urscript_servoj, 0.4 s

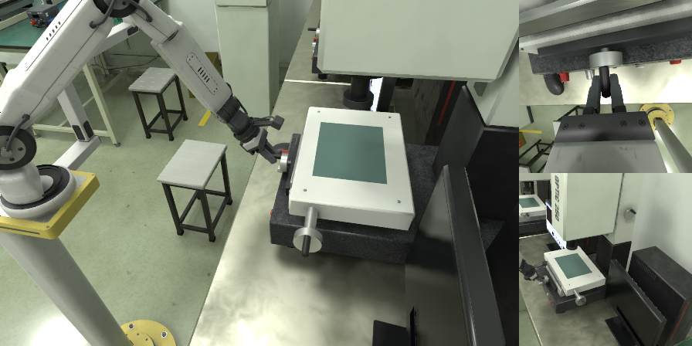R joints -46 47 106 -103 20 -34, 523 331 174, 59 11 -80, 0 -99 -14, 14. Camera 671 -380 755, -19 73 -66, 98 22 -4
servoj([-0.7969, 0.8196, 1.8524, -1.7931, 0.3567, -0.5936])
rq_move(204)

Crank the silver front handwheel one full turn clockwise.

servoj([-0.7873, 0.8162, 1.8657, -1.8275, 0.3549, -0.5657])
rq_move(215)
